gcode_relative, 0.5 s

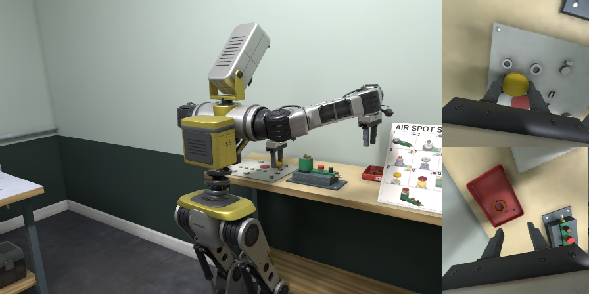R 544 -328 153, 0 0 -100, -100 8 0, 50. L 470 84 17, 0 0 -100, -100 -5 0, 48. Base. Camera -975 -908 536, 71 67 -23, 67 -74 -6

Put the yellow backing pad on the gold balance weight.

T2 G91 G1 X-1.2 Y-1.8 Z55.7 A0.0 B0.0 C0.0 S39.8
